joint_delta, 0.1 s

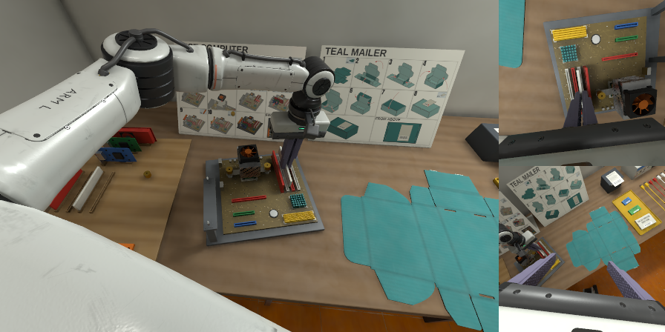R joints 120 56 -69 125 -72 107 -85, 369 -219 389, 42 3 -91, -34 -92 -19, 128. L joints 90 13 -102 66 93 -83 -97, 548 93 65, -2 8 -100, -52 85 8, 5. Torso joints 384. Base. Camera 141 31 529, 59 26 -77, 40 -92 0

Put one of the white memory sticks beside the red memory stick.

L498507498513492509507495 B500500500
